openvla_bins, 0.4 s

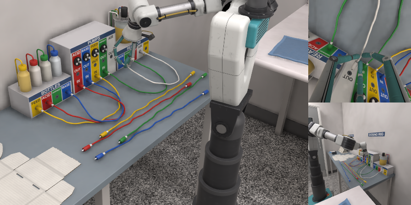R -131 -174 1942, -25 70 67, -57 45 -69, 11, tips 0 -5 200, 11 8 201, -13 10 198. Base. Camera 1795, 3 -83 -55

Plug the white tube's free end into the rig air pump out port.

117 123 133 128 130 131 0 128 128 128 128 128 128 128 128 128 128 128 128
